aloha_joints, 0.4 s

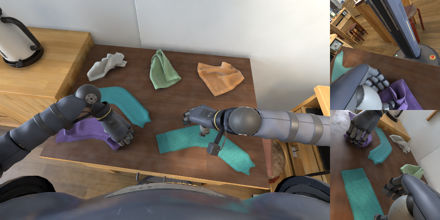R joints 45 59 -85 136 28 -53 39, 336 -110 892, 0 0 -100, 66 75 0, 45, tips 15 17 124, 21 76 125, 4 77 125, -13 77 121, -28 79 110. L joints 20 46 -46 111 78 -88 -87, 317 182 830, 5 5 -100, 68 73 8, 32, tips 15 -23 124, 21 -70 125, 4 -70 125, -13 -71 121, -28 -73 109. Torso joints 764. Base. Head 0 62. Camera 115 0 1456, 47 0 -88, 0 -100 0
[0.350, 0.805, -0.802, 1.943, 1.368, -1.538, -1.514, 0.33, 0.015, -0.023, 0.124, 0.021, -0.070, 0.125, 0.004, -0.070, 0.125, -0.013, -0.071, 0.121, -0.028, -0.073, 0.109, 0.793, 1.026, -1.489, 2.381, 0.484, -0.920, 0.672, 0.47, 0.015, 0.017, 0.124, 0.021, 0.076, 0.125, 0.004, 0.077, 0.125, -0.013, 0.077, 0.121, -0.028, 0.079, 0.110, 0.764, 0.000, 0.000, 0.000, 0.000, 1.082]

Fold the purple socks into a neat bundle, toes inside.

[0.341, 0.797, -0.811, 1.921, 1.354, -1.524, -1.531, 0.34, 0.015, -0.023, 0.125, 0.021, -0.070, 0.125, 0.004, -0.071, 0.126, -0.013, -0.071, 0.121, -0.028, -0.073, 0.109, 0.793, 1.026, -1.489, 2.380, 0.484, -0.920, 0.672, 0.47, 0.015, 0.017, 0.124, 0.021, 0.076, 0.125, 0.004, 0.076, 0.125, -0.013, 0.077, 0.121, -0.027, 0.079, 0.110, 0.764, 0.000, 0.000, 0.000, 0.000, 1.082]
